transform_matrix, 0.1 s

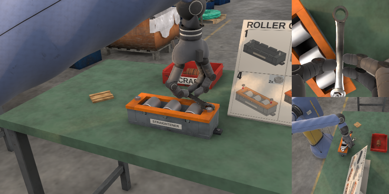R 836 -206 930, 3 6 -100, 96 -28 1, 11, tips 0 -19 159, 15 14 160, -15 15 161. Base. Camera 212 -724 1306, 59 69 -42, 73 -68 -8
matrix: 0.279 0.960 0.032 0.836 0.958 -0.280 0.063 -0.206 0.069 0.013 -0.998 0.930; gripper: 0.011; thumb: 0.000 -0.019 0.159; index: 0.015 0.014 0.160; middle: -0.015 0.015 0.161
base: 0.000 0.000 0.000

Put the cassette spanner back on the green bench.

matrix: 0.283 0.959 0.032 0.841 0.957 -0.284 0.062 -0.198 0.069 0.013 -0.998 0.933; gripper: 0.000; thumb: 0.000 -0.010 0.154; index: 0.015 0.008 0.157; middle: -0.015 0.009 0.157
